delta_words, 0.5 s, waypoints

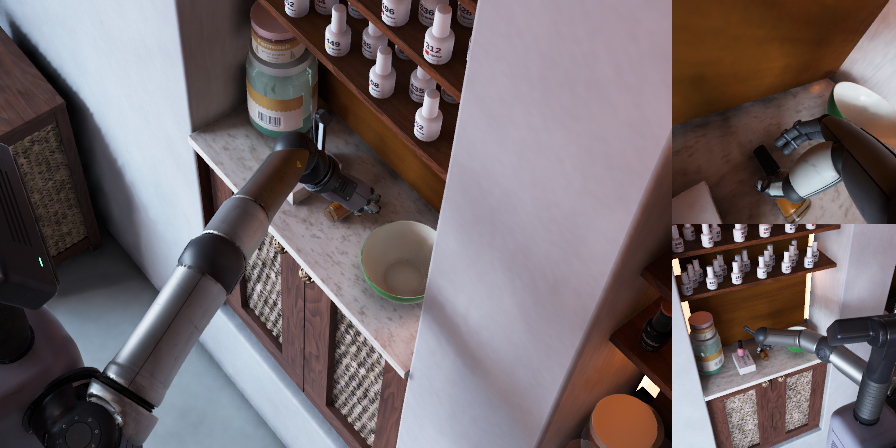R 78 1556 1111, 7 91 42, 88 14 -45, 39, tips 13 14 105, 20 65 105, 5 65 105, -8 34 55. Camera 1587, 2 83 56, 100 -3 0

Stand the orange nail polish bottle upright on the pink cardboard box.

R right 1 down 11 away 3 tipaway 0 close 2t500503500i500498500m500498500r500500499
